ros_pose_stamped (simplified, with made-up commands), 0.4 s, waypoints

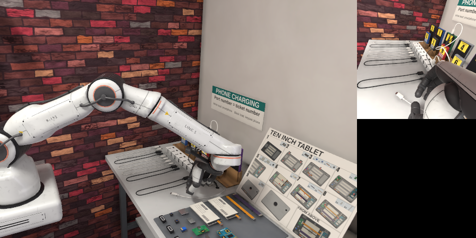R 642 -125 49, -34 24 -91, 57 82 0, 2, tips 24 49 155, 26 84 157, 9 62 106, -14 57 94, -30 56 85. Base. Camera 134 -944 662, 46 83 -32, 88 -48 3
pose: {position: {x: 0.6415, y: -0.1254, z: 0.0489}, orientation: {x: -0.292, y: -0.932, z: -0.064, w: 0.203}}
gripper: {position: 0.0021}
thumb: {thumb_x: 0.0241, thumb_y: 0.0493, thumb_z: 0.1550}
index: {index_x: 0.0256, index_y: 0.0838, index_z: 0.1567}
middle: {middle_x: 0.0091, middle_y: 0.0616, middle_z: 0.1057}
ring: {ring_x: -0.0140, ring_y: 0.0569, ring_z: 0.0940}
little: {little_x: -0.0304, little_y: 0.0558, little_z: 0.0848}
base: {forward: 0.0000, left: 0.0000, turn_left: 0.000}

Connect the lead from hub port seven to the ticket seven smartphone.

pose: {position: {x: 0.6218, y: -0.0914, z: 0.0032}, orientation: {x: -0.422, y: -0.881, z: -0.081, w: 0.198}}
gripper: {position: 0.0024}
thumb: {thumb_x: 0.0240, thumb_y: 0.0491, thumb_z: 0.1551}
index: {index_x: 0.0254, index_y: 0.0841, index_z: 0.1568}
middle: {middle_x: 0.0090, middle_y: 0.0616, middle_z: 0.1057}
little: {little_x: -0.0302, little_y: 0.0558, little_z: 0.0849}
